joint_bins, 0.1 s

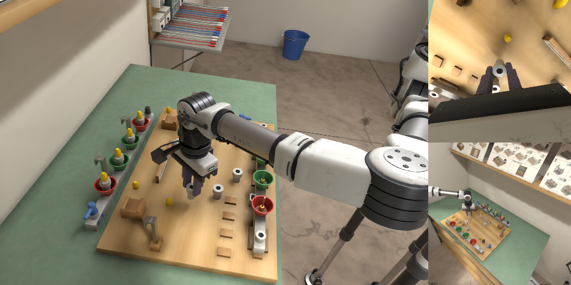R joints -67 96 98 106 87 80 -89, 715 126 82, 1 0 -100, 77 -64 0, 26. Torso joints 653. Base. Camera 638 628 652, 5 -77 -64, -99 -14 9

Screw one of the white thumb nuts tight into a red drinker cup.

118 131 125 141 126 129 101 42 130 128 128 128
